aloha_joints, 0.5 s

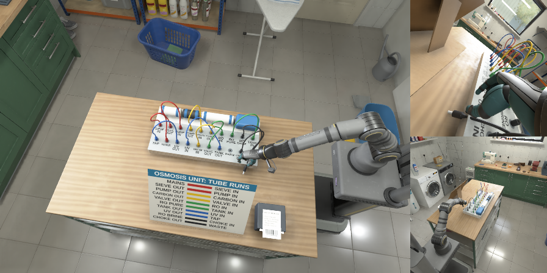R joints -9 36 6 87 -41 19 60, 636 126 82, 12 13 -98, 98 -18 9, 18, tips 13 18 105, 13 61 105, 5 36 62. Torso joints 564. Base. Camera 769 577 1191, 6 -45 -89, -99 -16 2
[-0.157, 0.634, 0.105, 1.515, -0.713, 0.327, 1.045, 0.22, 0.013, 0.018, 0.105, 0.013, 0.061, 0.105, 0.005, 0.036, 0.062, 0.564, 0.000, 0.000, 0.000]

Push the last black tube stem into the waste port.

[-0.218, 0.723, 0.085, 1.474, -0.748, 0.400, 1.028, 0.22, 0.013, 0.019, 0.105, 0.013, 0.060, 0.105, 0.005, 0.036, 0.062, 0.564, 0.000, 0.000, 0.000]
